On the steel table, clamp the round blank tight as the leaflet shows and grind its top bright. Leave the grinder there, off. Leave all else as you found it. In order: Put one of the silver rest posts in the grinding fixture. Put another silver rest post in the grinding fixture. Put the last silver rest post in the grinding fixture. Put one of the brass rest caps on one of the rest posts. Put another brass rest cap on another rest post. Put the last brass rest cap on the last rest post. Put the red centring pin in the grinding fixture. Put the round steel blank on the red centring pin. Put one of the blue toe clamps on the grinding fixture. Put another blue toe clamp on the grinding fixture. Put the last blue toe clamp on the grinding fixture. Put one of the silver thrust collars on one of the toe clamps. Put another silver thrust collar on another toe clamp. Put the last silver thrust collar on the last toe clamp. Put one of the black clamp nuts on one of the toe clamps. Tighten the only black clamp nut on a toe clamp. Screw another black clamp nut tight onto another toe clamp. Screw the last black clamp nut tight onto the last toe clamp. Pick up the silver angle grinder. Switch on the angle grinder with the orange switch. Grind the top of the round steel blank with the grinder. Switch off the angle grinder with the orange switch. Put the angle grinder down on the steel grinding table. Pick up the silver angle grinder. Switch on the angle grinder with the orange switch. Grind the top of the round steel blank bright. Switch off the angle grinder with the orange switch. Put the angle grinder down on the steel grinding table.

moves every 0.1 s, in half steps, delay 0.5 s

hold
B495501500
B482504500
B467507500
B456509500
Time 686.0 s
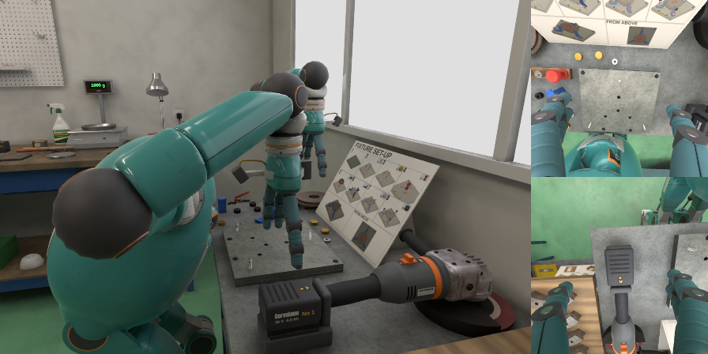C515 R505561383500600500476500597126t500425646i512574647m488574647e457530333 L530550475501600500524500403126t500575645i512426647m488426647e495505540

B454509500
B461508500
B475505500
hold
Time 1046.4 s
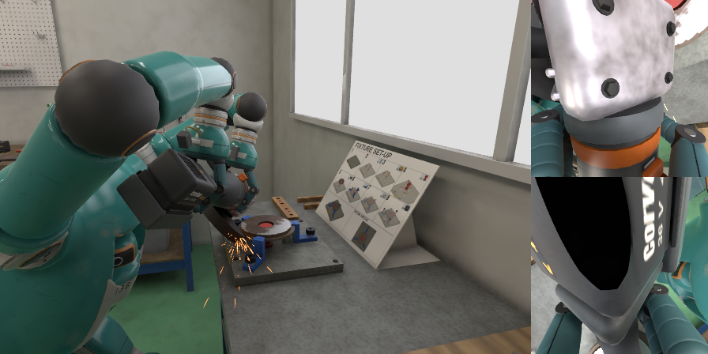C515 R465552398481597482406488531000t500491643i512495642m488494643e460503336 L475565440476594474594516469053t500534645i512459646m488469647e469517526

hold
hold
hold
hold
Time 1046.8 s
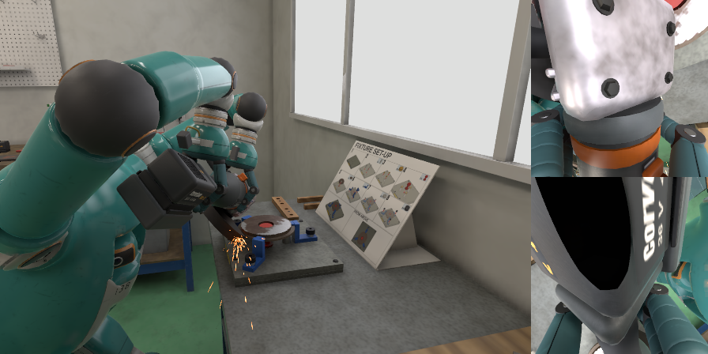C515 R465552398481597482406488531000t500491643i512495642m488494643e460503336 L475565440476594474594516469053t500534645i512459646m488469647e469517526

hold
hold
hold
R487496501 L507470499
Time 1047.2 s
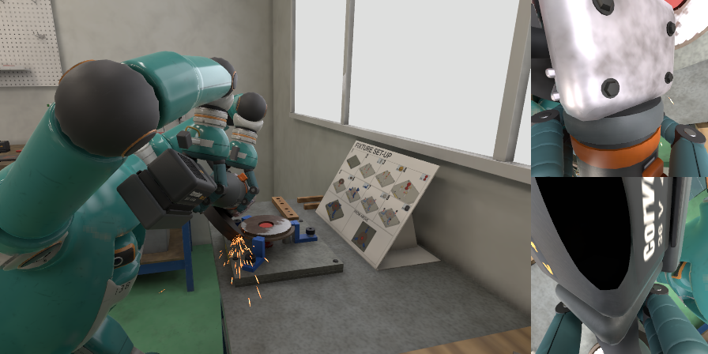C515 R465552398481597482406488531000t500491643i512495642m488494643e460503336 L475565440476594474594516469053t500534645i512459646m488469647e469517526

R480496499 L499470499
R473490498500500497500m500487493 L492464497
R472482496 L487460493
R472476494 L486456488
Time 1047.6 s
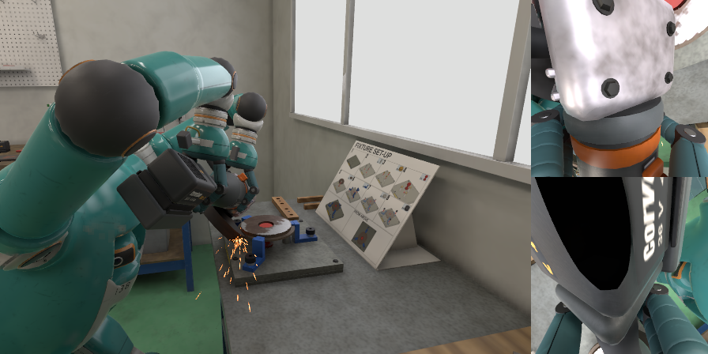C515 R465552398481597482406488531000t500491643i512495642m488494643e460503336 L475565440476594475594516469053t500534645i512459646m488469647e469517526

R472474491m500487492 L485454487
R473472492 L485456487e493478490
R475468494 L478458488e493478490
R477456497 L476450489e493478490
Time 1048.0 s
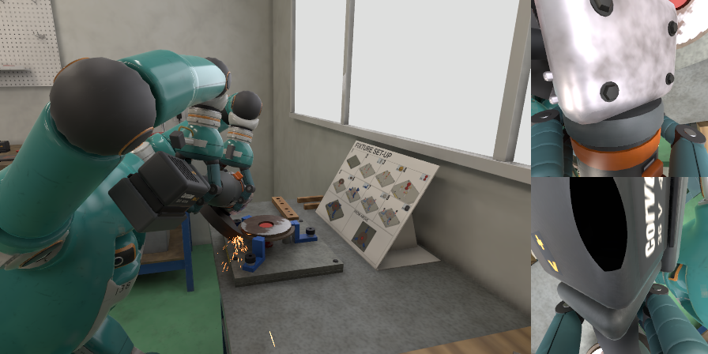C515 R462551397482597482406488531000t500490643i512495642m488494644e459503335 L473564440477594475594515469053t500534645i512459646m488469647e468516527

R477446499 L479440492e492476488
R480440499 L480434494e490474487
R480440499 L482432492e490474487
R483446500e494490506 L483438494e492476486
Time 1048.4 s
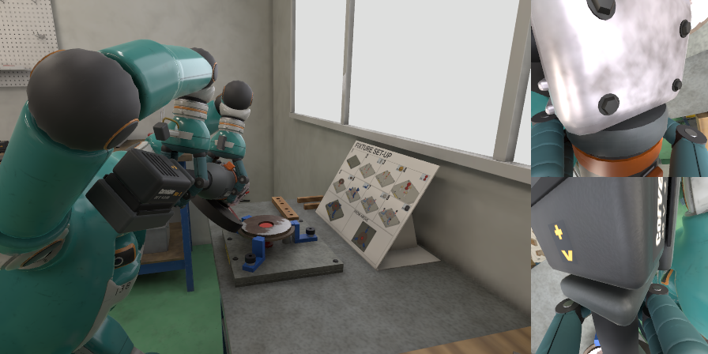C515 R456546395482597482406488531000t500490643i512495642m488494644e455501332 L469557437480594474594511468051t500535644i512463645m488471647e467512525

R486454502e504498507 L487446495e493482487
R490470501 L490464495e497488489
Rm500485491 Le500492492
R496488498500500500500m500486492
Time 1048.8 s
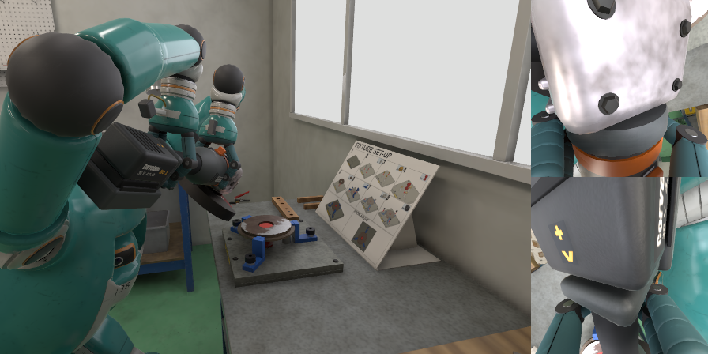C515 R453537394482597482406488531000t500490643i512495642m488495644e453498332 L465549436480594474594511468051t500535644i512463645m488471647e465509524

hold
hold
hold
hold
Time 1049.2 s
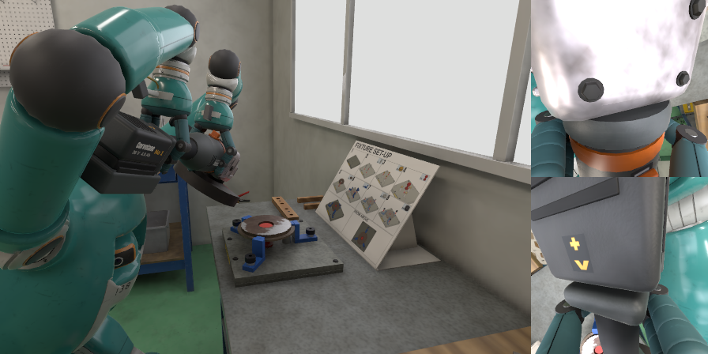C515 R451531394482597481406489531000t500490643i512495642m488495644e453497334 L464542436480594474594511469048t500534644i512467646m488471647e464506523

hold
hold
hold
hold
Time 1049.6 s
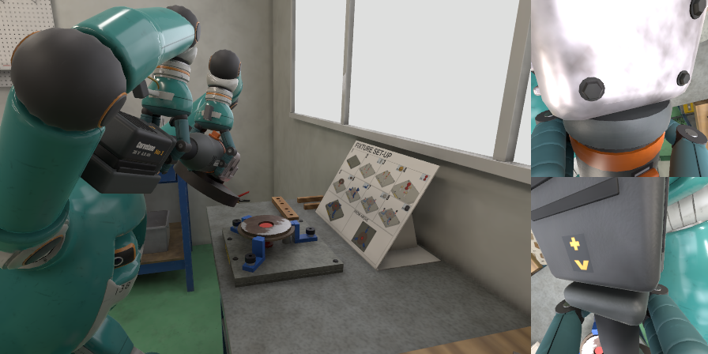C515 R451531394482597481406488531000t500490643i512495642m488495644e453497334 L464542436480594473594512469048t500535644i512467646m488471647e464506523

hold
hold
hold
hold
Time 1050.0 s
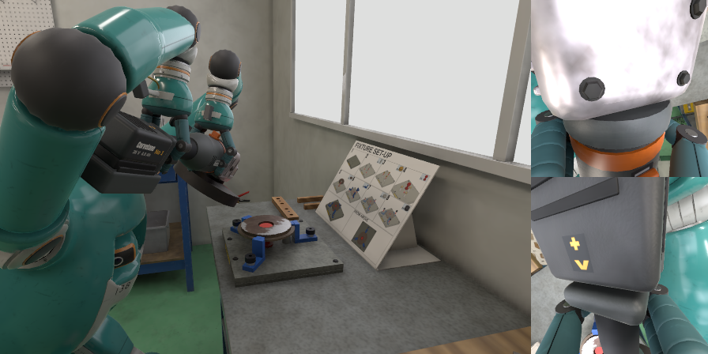C515 R451531394482596481406488531000t500490643i512495642m488495644e453497334 L464542436480594473594512469048t500535644i512467646m488471647e464506523

hold
hold
hold
hold
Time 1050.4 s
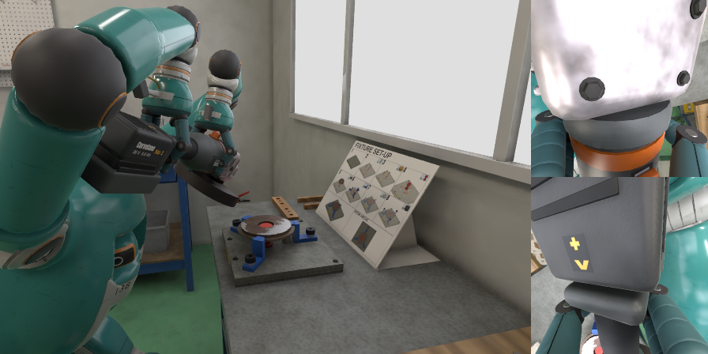C515 R451531394482596481406488531000t500490643i512495642m488495644e453497334 L464542436480594473594512469048t500535644i512467646m488471647e464506523

hold
hold
hold
hold
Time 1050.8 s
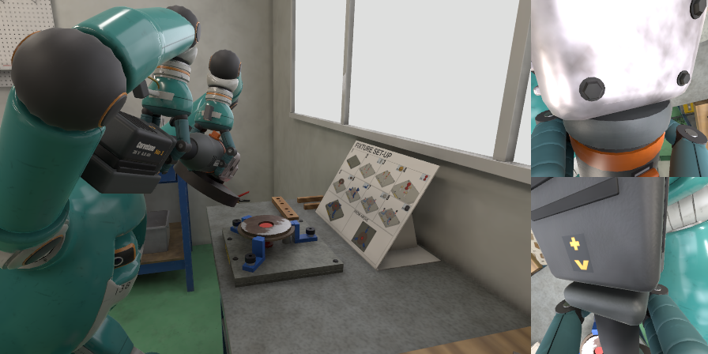C515 R451531394482596481406488531000t500490643i512495642m488495644e453497334 L464542436480594473594512469048t500535644i512467646m488471647e464506523

hold
hold
hold
hold
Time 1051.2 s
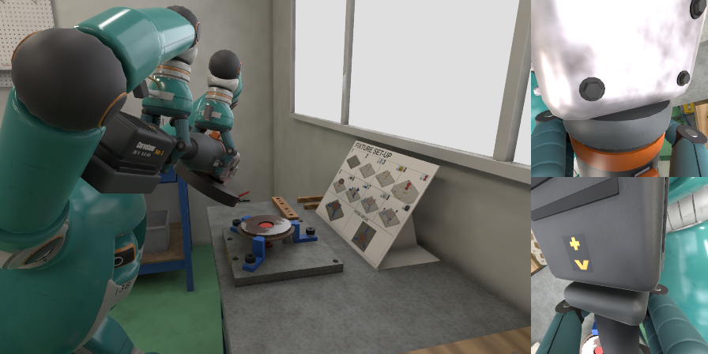C515 R451531394482596481406488531000t500490643i512495642m488495644e453497334 L464542436480594473594512469048t500535644i512467646m488471647e464506523

hold
hold
hold
hold
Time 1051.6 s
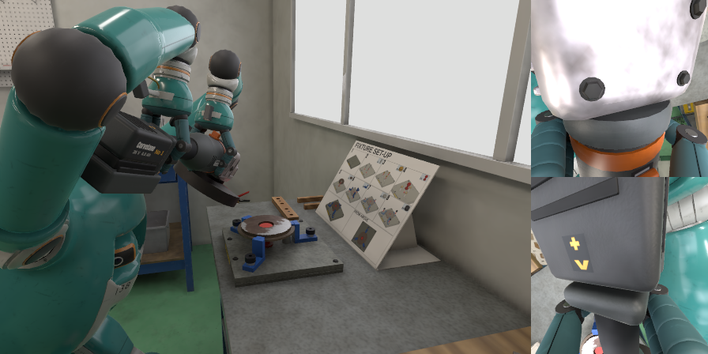C515 R451531394482596481406488531000t500490643i512495642m488495644e453497334 L464542436480594473594512469048t500535644i512467646m488471647e464506523

hold
hold
hold
hold
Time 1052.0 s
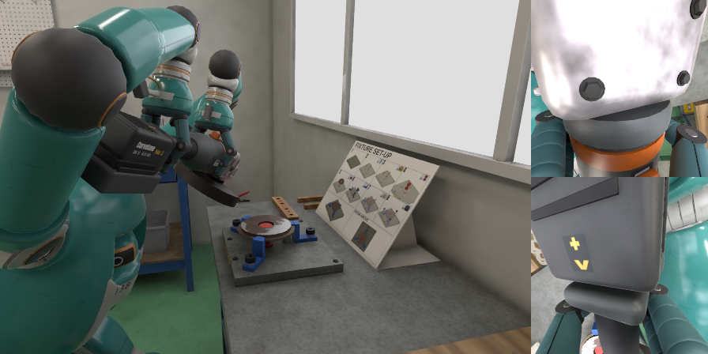C515 R451531394482596481406488531000t500490643i512495642m488495644e453497334 L464542436480594473594512469048t500535644i512467646m488471647e464506523

hold
hold
hold
hold
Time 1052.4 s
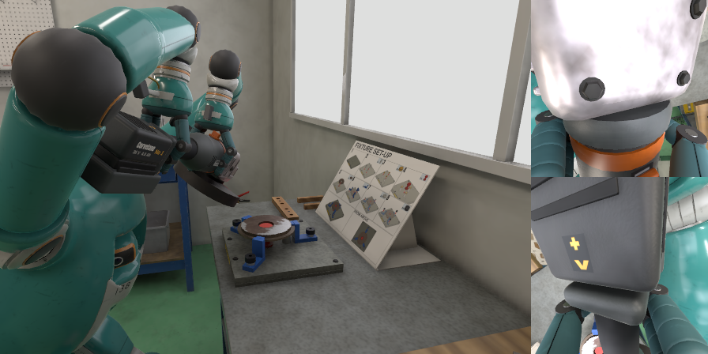C515 R451531394482596481406488531000t500490643i512495642m488495644e453497334 L464542436480594473594512469048t500535644i512467646m488471647e464506523

hold
hold
hold
hold
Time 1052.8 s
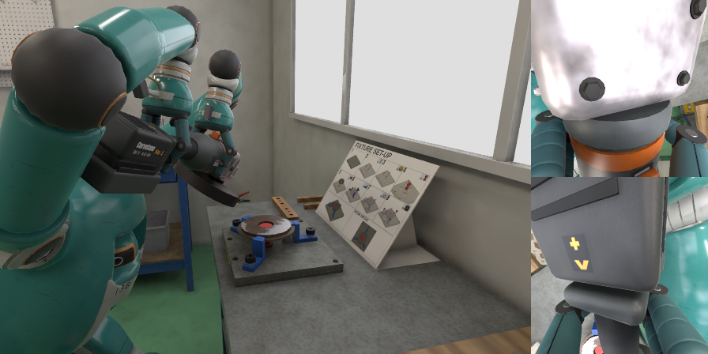C515 R451531394482596481406488531000t500490643i512495642m488495644e453497334 L464542436480594473594512469048t500535644i512467646m488471647e464506523

hold
hold
hold
hold
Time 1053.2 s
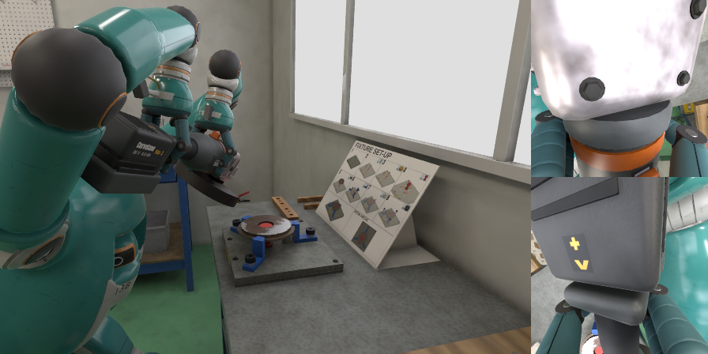C515 R451531394482596481406488531000t500490643i512495642m488495644e453497334 L464542436480594473594512469048t500535644i512467646m488471647e464506523

hold
hold
hold
hold
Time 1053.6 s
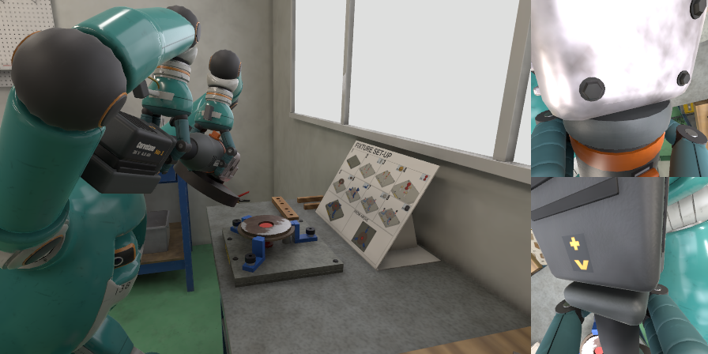C515 R451531394482596481406488531000t500490643i512495642m488495644e453497334 L464542436480594473594512469048t500535644i512467646m488471647e464506523

hold
hold
hold
hold
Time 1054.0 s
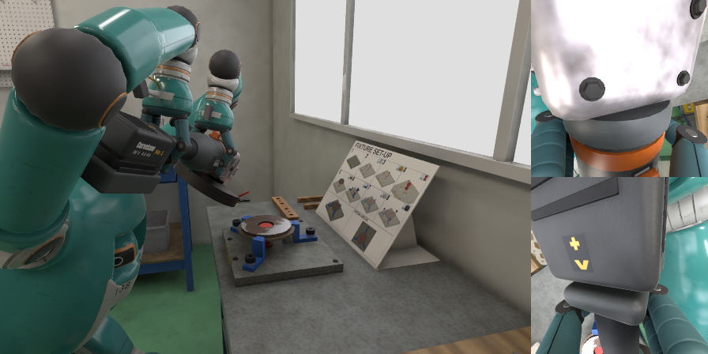C515 R451531394482596481406488531000t500490643i512495642m488495644e453497334 L464542436480594473594512469048t500535644i512467646m488471647e464506523

hold
hold
hold
hold
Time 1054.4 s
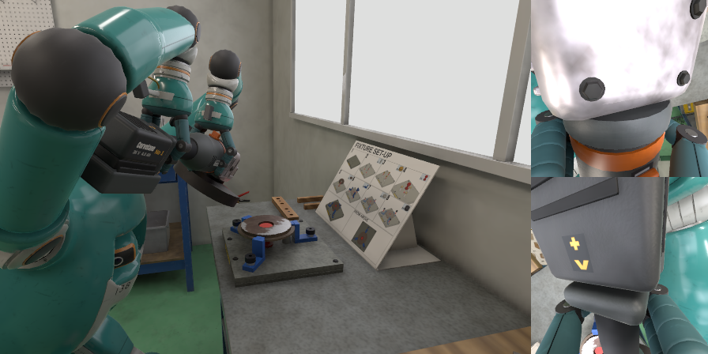C515 R451531394482596481406488531000t500490643i512495642m488495644e453497334 L464542436480594473594512469048t500535644i512467646m488471647e464506523

hold
hold
hold
hold
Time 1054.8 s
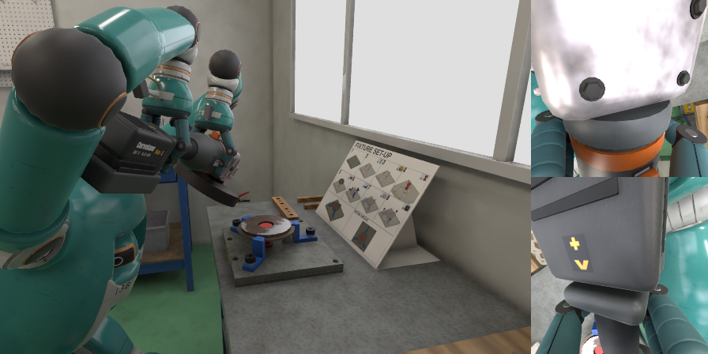C515 R451531394482596481406488531000t500490643i512495642m488495644e453497334 L464542436480594473594512469048t500535644i512467646m488471647e464506523

hold
hold
hold
hold
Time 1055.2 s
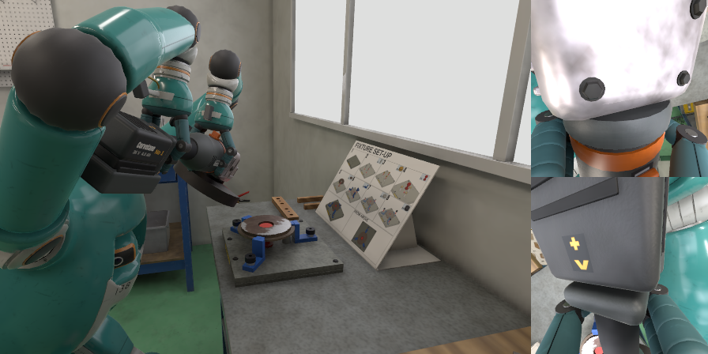C515 R451531394482596481406488531000t500490643i512495642m488495644e453497334 L464542436480594473594512469048t500535644i512467646m488471647e464506523

hold
hold
hold
hold
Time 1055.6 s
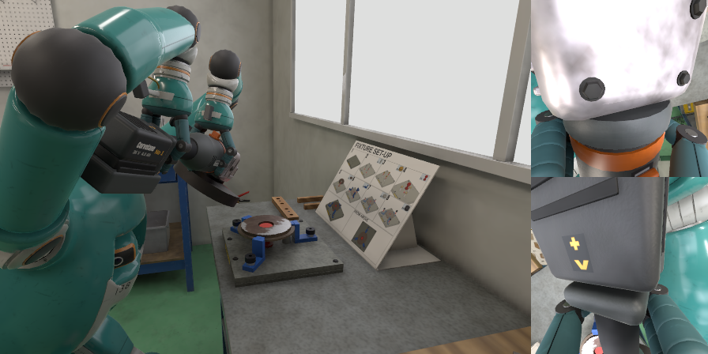C515 R451531394482596481406488531000t500490643i512495642m488495644e453497334 L464542436480594473594512469048t500535644i512467646m488471647e464506523

hold
hold
hold
hold
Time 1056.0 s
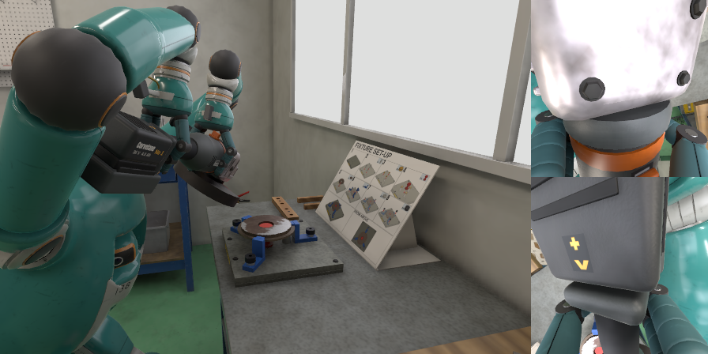C515 R451531394482596481406488531000t500490643i512495642m488495644e453497334 L464542436480594473594512469048t500535644i512467646m488471647e464506523

hold
hold
hold
hold
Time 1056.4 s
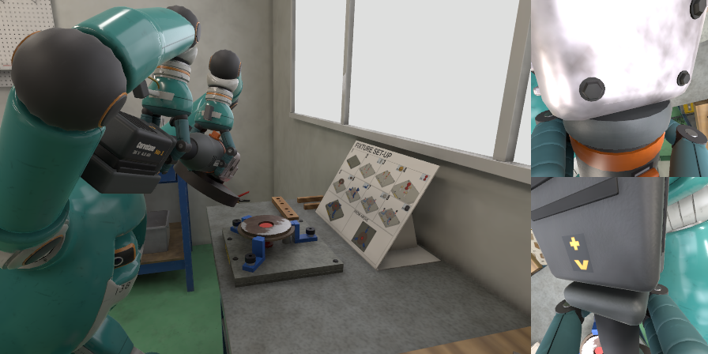C515 R451531394482596481406488531000t500490643i512495642m488495644e453497334 L464542436480594473594512469048t500535644i512467646m488471647e464506523

hold
hold
hold
hold
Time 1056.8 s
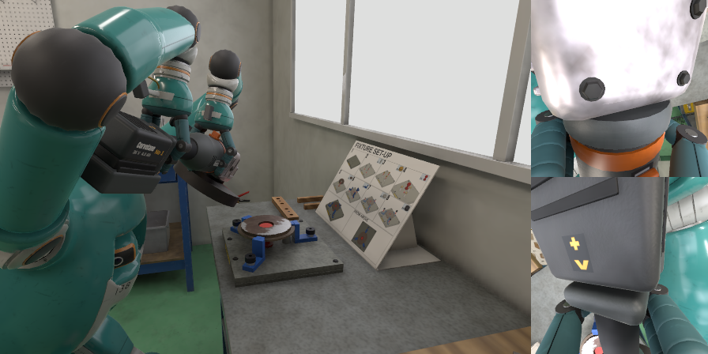C515 R451531394482596481406488531000t500490643i512495642m488495644e453497334 L464542436480594473594512469048t500535644i512467646m488471647e464506523

R494488500502504496500 L502484493500506500500
R496488501500508492500 L509484492499510496500
R494492506499516487500i500492496 L521486491497516491500
R495496513498522483500 L533488494496524487500
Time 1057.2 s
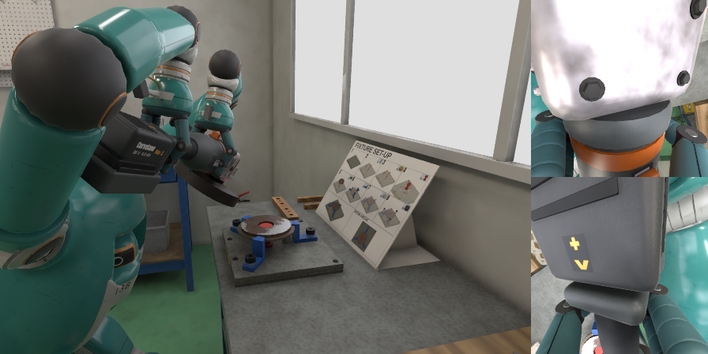C515 R451531394482596481406488531000t500490643i512495642m488495644e453497334 L464542436480594473594512469048t500535644i512467646m488471647e464506523

R498498521496526482500e500490514 L541488497495528483500
R501502527495528480500i500491495e508494523 L544490500495528483500
R502506531496528479500e506490527 L545492501495530483500e507508496
R503508535496528479500e509490533 L544492503493530481500e507508499
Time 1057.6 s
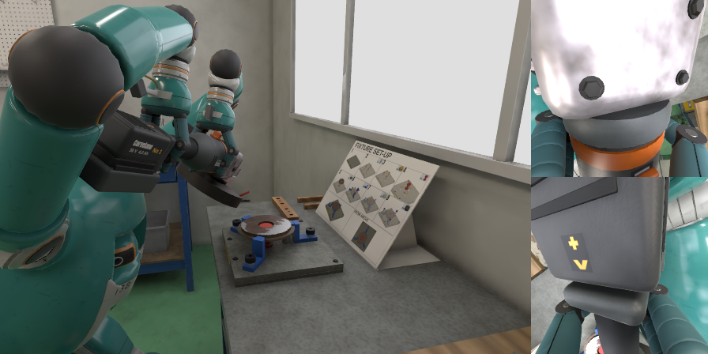C515 R451531394484597481407492535000t500490643i512495642m488495644e452496334 L465542436481595474593509465048t500534644i512467646m488471647e464506522

R507512540495530480500e516492540 L542494504493528481500e507510502
R509516544495530480500 L544496505496528482500e506510503
R513518548496528479500 L546496508496530482500e507514504
R517520550496528479500 L545496510493530481500e507518507
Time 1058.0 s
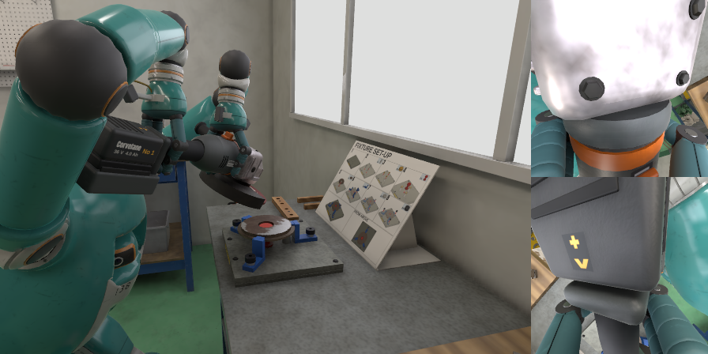C515 R451534399494598479417507555000t500490643i512495642m488495644e453494338 L476544436489596473583494445048t500534644i512467646m488471647e467509521

R521526554496530479500 L546498511493528481500e504516510
R527528557496528479500 L548500513496528482500e503514509
R531530559496528479500 L549500514496528482500e504516507
R535532560496528479500 L548502515496528482500e504520510
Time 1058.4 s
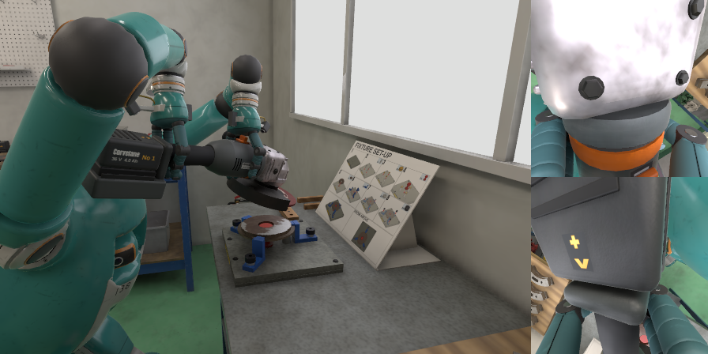C515 R453538406502597475430519569000t500490643i512495642m488496644e455492345 L486546437496596471570482431048t500534644i512467646m488471647e468512522

R537532562496528479500m500485491 L548502515496528482500e503520511
R538530558496526482500 L545502515496526484500e503518509
R531520545498520486500 L532496511497518489500e501510504
R522508529500514489500i500490494 L517490506499510490500e500504503
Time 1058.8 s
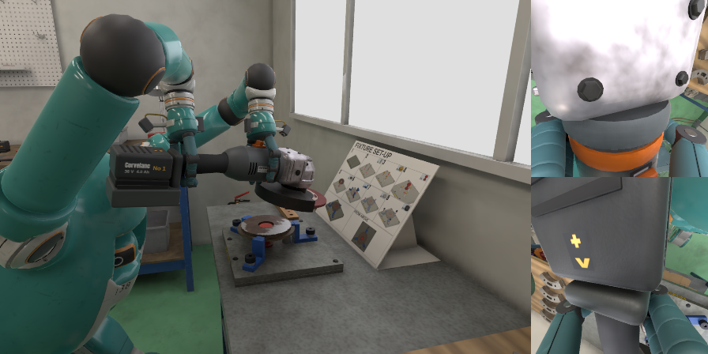C515 R459547418512594469452533581000t500491643i512495642m488496644e457489362 L499550441503594466548468418048t500534644i512466646m488470647e470518526

R510498513 L503484500500506494500e499494499
R503492506 Le500492494
hold
hold
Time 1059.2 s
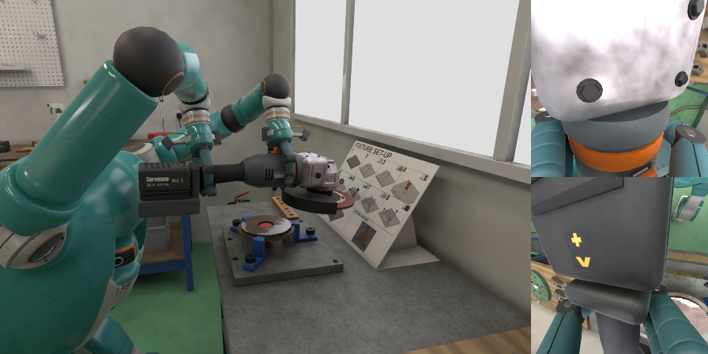C515 R466555428516591463470540586000t500491643i512495642m488496644e458490374 L509554444507592462530461413048t500533644i512466646m488470647e471523528

hold
B501499500
B503496499
B507491497
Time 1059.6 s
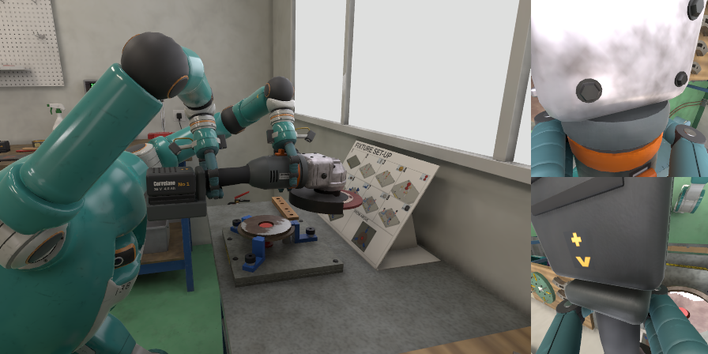C515 R468557431517591462474542587000t500491643i512495642m488496644e458491379 L512555445509591460525459412048t500533644i512466646m488469647e471524529

B513485494
B518479492
B522473491
B525469490
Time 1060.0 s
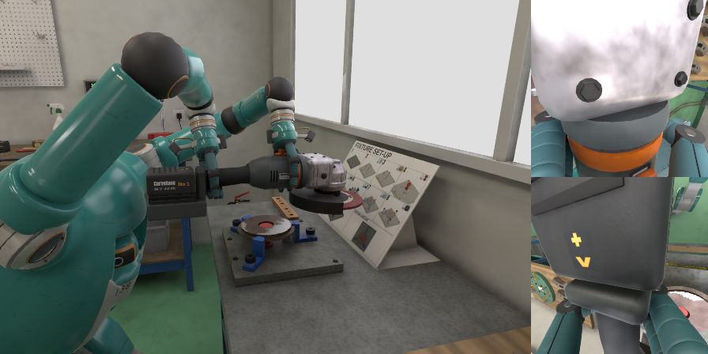C515 R468557430518591462474542587000t500491643i512495642m488496644e459491379 L512555444509591460525459412048t500533644i512466646m488469647e471524528

B528467489
B529466489
B529465489
B528466489
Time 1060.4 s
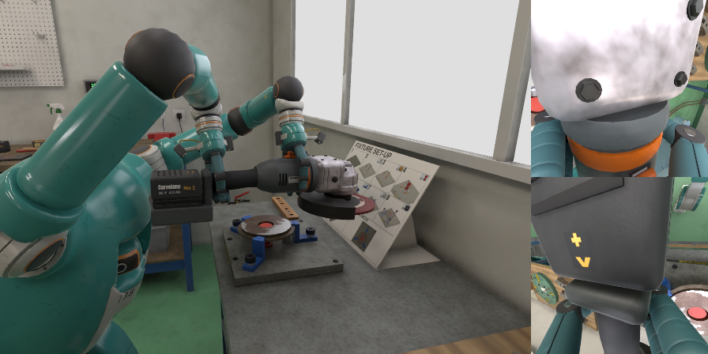C515 R474557422517591461476542588000t500491643i512495642m488496644e462491372 L518555435508591460523459412048t500533644i512466646m488469647e477524521

B526469489
B523472490
B519477492
B515482494
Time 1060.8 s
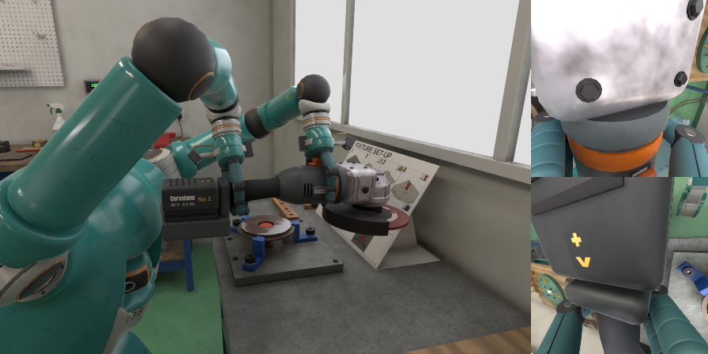C515 R485557403516591461479542588000t500491643i512495642m488496644e472491355 L530555415507591460520459411048t500533644i512466646m488469647e491524504

B510488496
Rt500518491 B505494498
hold
hold
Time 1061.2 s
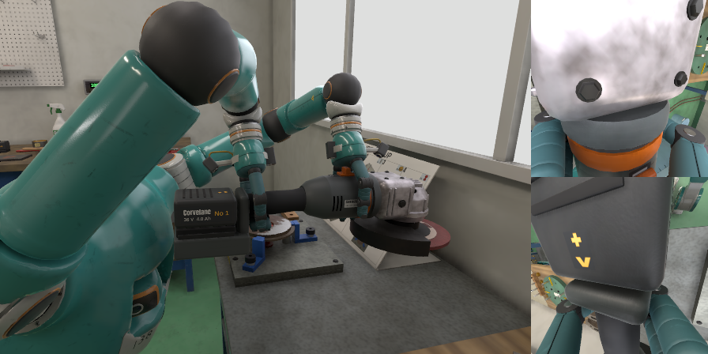C515 R496557384514591461482541589000t500491643i512495642m488496644e482491334 L541555394505591460517460410048t500533644i512466646m488469647e507524482

Rt500518490i500489494
hold
hold
Ri500489493
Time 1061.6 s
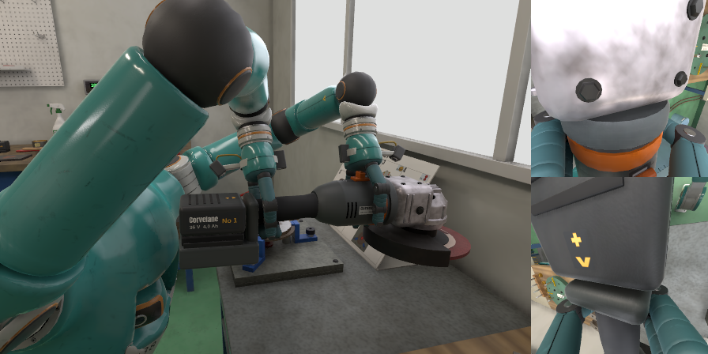C515 R499557380514591461483541589000t500491643i512495642m488496644e484491330 L544555390505591460517460410048t500533644i512466646m488469647e510524478

hold
hold
hold
hold
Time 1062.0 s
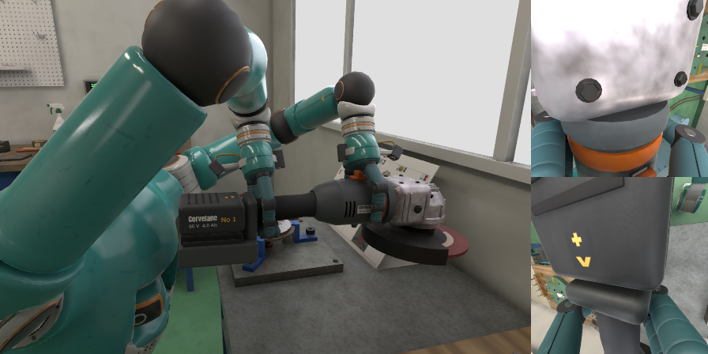C515 R498557380514591460483542589000t500491643i512495642m488496644e484491330 L543555390505591460517460410048t500533644i512466646m488469647e510524478

hold
hold
hold
hold
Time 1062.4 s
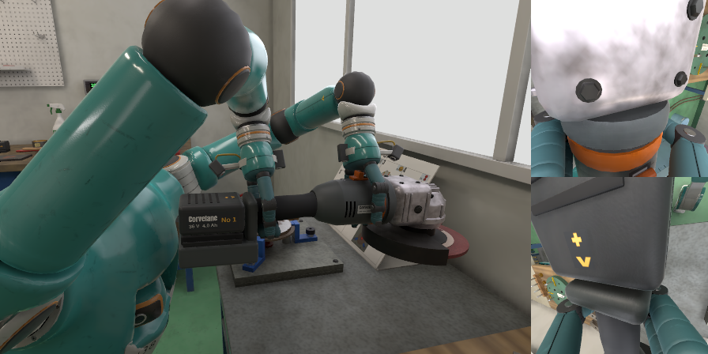C515 R498557380514591460483542589000t500491643i512495642m488496644e484491330 L543555390505591460517459410048t500533644i512466646m488469647e510524478

hold
hold
hold
hold
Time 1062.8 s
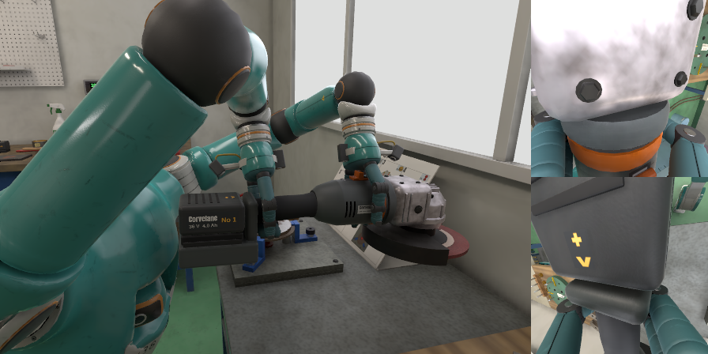C515 R498557380514591460483542589000t500491643i512495642m488496644e484491330 L543555390505591460517459410048t500533644i512466646m488469647e510524478

hold
hold
hold
hold
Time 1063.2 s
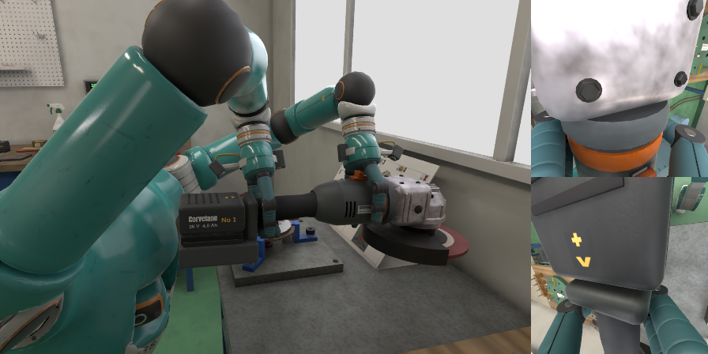C515 R498557380514591460483542589000t500491643i512495642m488496644e484491330 L543555390505591460517459410048t500533644i512466646m488469647e510524478

hold
hold
hold
hold
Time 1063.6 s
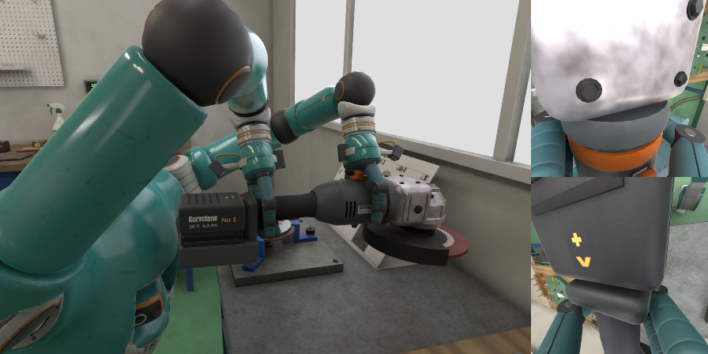C515 R498557380514591460483542589000t500491643i512495642m488496644e484491330 L543555390505591460517459410048t500533644i512466646m488469647e510524478

hold
hold
hold
hold
